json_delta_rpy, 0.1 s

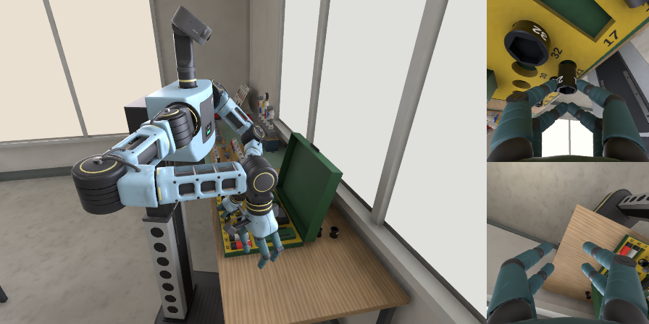R 329 -426 316, 3 -1 -100, -64 77 -2, 43, tips 19 -30 131, 19 29 131, -19 29 131, -19 -30 131. L 158 34 77, -41 37 -84, -68 -73 1, 23, tips 19 18 131, 19 -21 131, -19 -6 127, -19 5 126. Base. Camera 346 -912 812, -10 89 -45, 99 11 -1

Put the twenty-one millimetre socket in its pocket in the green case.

{"left": {"position": {"x": -0.3, "y": -0.2, "z": -1.8}, "grip": 0.08}}
